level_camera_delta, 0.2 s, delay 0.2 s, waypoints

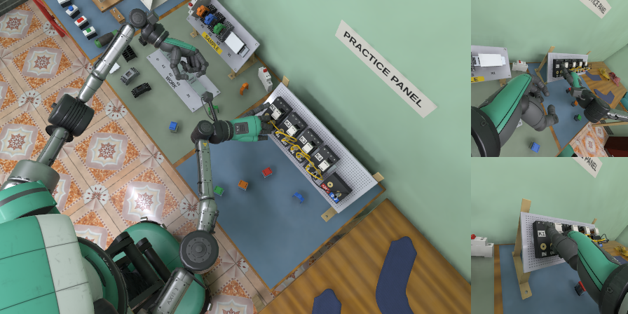R 74 1008 437, 40 84 37, 91 -41 -4, 0, tips 65 96 80, 22 54 80, 5 55 84, -12 51 79, -29 49 69. L -128 887 524, 23 47 -85, -90 -23 -38, 12, tips 18 -28 106, 18 -66 108, 6 -44 74, -10 -40 66, -22 -39 60. Base. Camera 1125, 0 95 30, 100 0 0

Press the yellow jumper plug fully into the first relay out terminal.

R504509504500500500500t499500500i500500501m499500501r499500500l500500500 L500500500500499499501t500500500i500500500m500500499r500500500l500500500 B500500500
